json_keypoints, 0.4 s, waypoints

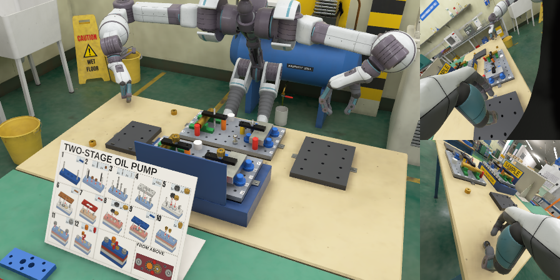R 604 -426 19, 3 4 -100, 77 64 5, 18, tips 24 31 133, 25 85 135, 9 54 92. L 716 501 197, -1 1 -100, -17 99 1, 40, tips 21 -28 153, 33 -88 155, 9 -88 155. Base. Camera 2013 506 877, -78 -29 -55, -35 94 -1
{"right": {"points": [599.9, -431.2, 138.8, 589.5, -438.6, 18.0, 618.3, -414.4, 19.9], "thumb": [24.4, 31.5, 133.2], "index": [25.3, 85.0, 135.1], "middle": [8.8, 54.1, 92.4]}, "left": {"points": [717.0, 500.3, 317.4, 711.1, 530.6, 197.6, 721.4, 471.4, 197.2], "thumb": [21.3, -27.5, 153.0], "index": [33.3, -87.9, 154.6], "middle": [9.4, -88.1, 154.8]}, "base": [0.0, 0.0, 0.000]}

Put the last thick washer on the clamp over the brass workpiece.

{"right": {"points": [599.1, -429.2, 116.2, 589.6, -437.8, -4.6, 618.5, -413.5, -2.7], "thumb": [24.4, 31.4, 133.2], "index": [25.3, 85.0, 135.0], "middle": [8.8, 54.3, 92.1]}, "left": {"points": [717.5, 500.2, 317.1, 711.6, 530.5, 197.3, 721.9, 471.2, 196.9], "thumb": [21.5, -27.2, 153.1], "index": [33.3, -87.8, 154.6], "middle": [9.4, -88.1, 154.9]}, "base": [0.1, 0.1, 0.000]}
